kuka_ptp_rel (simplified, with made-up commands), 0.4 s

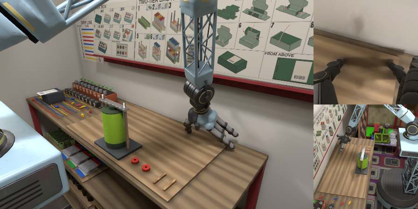R joints 19 53 16 108 12 -7 55, 800 -45 812, 46 9 -88, 18 -98 -1, 127, tips 0 -76 176, 30 124 157, 0 75 178, -30 124 157. Torso joints 556. Base. Camera 81 -400 1275, 69 62 -38, 66 -75 -2

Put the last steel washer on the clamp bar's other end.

PTP_REL {A1 2.50, A2 -1.63, A3 2.04, A4 6.82, A5 -0.80, A6 -4.79, A7 -0.32}
GRIP(125.7)
